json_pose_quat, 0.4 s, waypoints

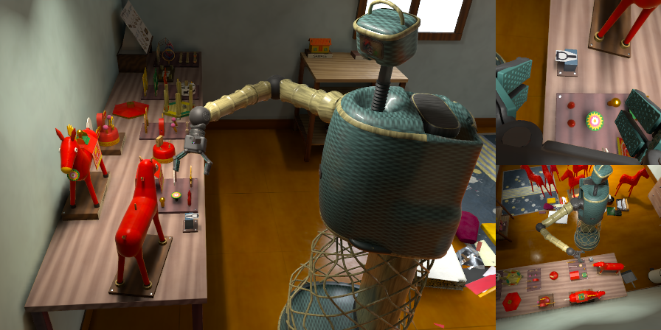R 688 -126 167, 7 64 -76, 100 -9 1, 112. Base. Camera 408 1312 1153, 3 -84 -54, -100 -7 4
{"arm": {"position": [0.688, -0.126, 0.167], "rotation": [0.229, -0.693, -0.633, -0.257], "gripper": 0.112}, "base": [0.000, 0.000, 0.000]}

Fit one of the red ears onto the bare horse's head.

{"arm": {"position": [0.695, -0.133, 0.129], "rotation": [0.233, -0.696, -0.629, -0.256], "gripper": 0.071}}
